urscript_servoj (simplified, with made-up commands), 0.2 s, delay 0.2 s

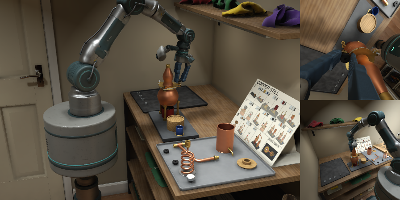R joints -17 35 91 2 65 -86, 551 170 236, -19 -3 -98, -96 -21 19, 25. Torso joints 272. Base. Camera -52 -1566 825, 23 90 -36, 97 -26 -2
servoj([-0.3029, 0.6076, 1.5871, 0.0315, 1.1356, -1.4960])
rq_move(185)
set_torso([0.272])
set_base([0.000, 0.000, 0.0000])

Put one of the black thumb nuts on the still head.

servoj([-0.3029, 0.6020, 1.5808, 0.0318, 1.1468, -1.4959])
rq_move(213)
set_base([0.000, 0.000, -0.0002])
